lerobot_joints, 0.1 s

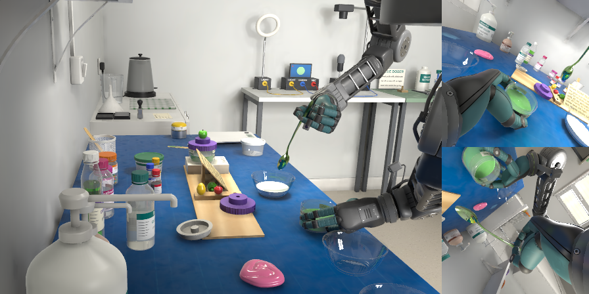R joints -47 38 -19 127 132 -30 122, 258 -71 249, 87 46 18, -39 87 -31, 0, tips 18 40 106, 19 50 107, 7 45 63, -10 43 56. L joints 24 16 -126 84 -55 -88 -164, 209 -31 25, 49 -74 -46, -84 -54 -2, 71, tips 15 -6 124, 24 -91 125, 6 -91 125, -10 -43 56. Torso joints 495. Base. Camera 584 889 433, -15 -96 -25, -99 14 3
{"right_j1.pos": -46.8, "right_j2.pos": 37.6, "right_j3.pos": -19.0, "right_j4.pos": 126.6, "right_j5.pos": 132.0, "right_j6.pos": -30.5, "right_j7.pos": 121.9, "right_grip.pos": 0, "right_thumb_x.pos": 18.0, "right_thumb_y.pos": 39.5, "right_thumb_z.pos": 105.8, "right_index_x.pos": 19.4, "right_index_y.pos": 49.9, "right_index_z.pos": 107.0, "right_middle_x.pos": 6.5, "right_middle_y.pos": 45.4, "right_middle_z.pos": 62.9, "right_ring_x.pos": -10.0, "right_ring_y.pos": 43.2, "right_ring_z.pos": 56.1, "left_j1.pos": 23.6, "left_j2.pos": 16.3, "left_j3.pos": -125.6, "left_j4.pos": 84.4, "left_j5.pos": -54.6, "left_j6.pos": -88.5, "left_j7.pos": -164.5, "left_grip.pos": 73, "left_thumb_x.pos": 15.2, "left_thumb_y.pos": -5.9, "left_thumb_z.pos": 124.5, "left_index_x.pos": 24.0, "left_index_y.pos": -91.4, "left_index_z.pos": 125.4, "left_middle_x.pos": 6.5, "left_middle_y.pos": -91.5, "left_middle_z.pos": 125.1, "left_ring_x.pos": -9.8, "left_ring_y.pos": -43.2, "left_ring_z.pos": 55.9, "t1.pos": 494.9, "forward.pos": 0.0, "left.pos": 0.0, "turn_left.pos": 0.0}

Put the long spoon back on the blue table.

{"right_j1.pos": -47.6, "right_j2.pos": 38.6, "right_j3.pos": -13.3, "right_j4.pos": 127.1, "right_j5.pos": 128.0, "right_j6.pos": -33.1, "right_j7.pos": 112.7, "right_grip.pos": 0, "right_thumb_x.pos": 21.6, "right_thumb_y.pos": 55.3, "right_thumb_z.pos": 96.4, "right_index_x.pos": 22.5, "right_index_y.pos": 36.8, "right_index_z.pos": 98.3, "right_middle_x.pos": 6.5, "right_middle_y.pos": 45.4, "right_middle_z.pos": 62.8, "right_ring_x.pos": -9.9, "right_ring_y.pos": 42.7, "right_ring_z.pos": 56.2, "left_j1.pos": 23.6, "left_j2.pos": 16.3, "left_j3.pos": -125.6, "left_j4.pos": 84.4, "left_j5.pos": -54.6, "left_j6.pos": -88.5, "left_j7.pos": -164.5, "left_grip.pos": 58, "left_thumb_x.pos": 17.0, "left_thumb_y.pos": -39.9, "left_thumb_z.pos": 119.4, "left_index_x.pos": 22.8, "left_index_y.pos": -73.6, "left_index_z.pos": 125.4, "left_middle_x.pos": 5.5, "left_middle_y.pos": -75.8, "left_middle_z.pos": 123.3, "left_ring_x.pos": -9.8, "left_ring_y.pos": -43.3, "left_ring_z.pos": 55.9, "t1.pos": 494.9, "forward.pos": -0.1, "left.pos": 0.0, "turn_left.pos": 0.0}
